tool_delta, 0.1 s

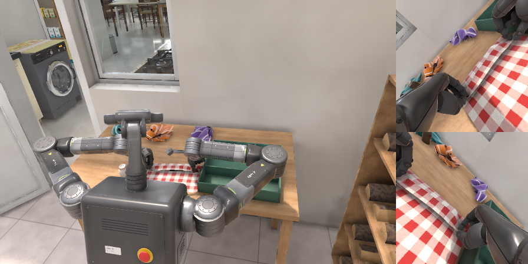R -69 818 976, 0 100 0, 3 0 100, 0, tips 16 40 123, 17 54 124, 7 45 63, -10 43 56, -22 41 51. L -292 817 1008, 0 100 0, -45 0 -89, 0, tips 15 -47 121, 22 -58 125, 4 -56 124, -12 -52 122, -28 -55 110. Base. Camera 1605, -3 53 85, 100 6 0

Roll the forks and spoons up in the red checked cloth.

R500498502t503523489i504477488m500500500r500500500l500500500 L501503504500500500501t503484492i498515494m501504498r500500500l500500500 B500500500
